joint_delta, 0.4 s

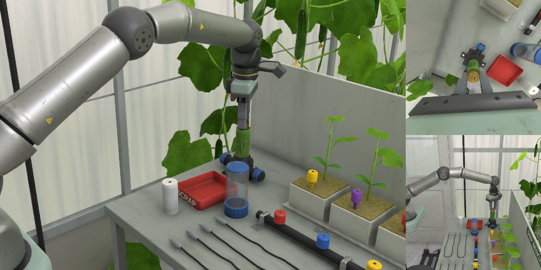R joints 1 54 8 52 -7 74 -116, 725 32 157, 0 0 -100, -85 -53 0, 27. Torso joints 580. Base. Camera -135 -781 653, 60 68 -41, 75 -66 0

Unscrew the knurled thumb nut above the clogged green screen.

R530505570500442503174511 B500500500
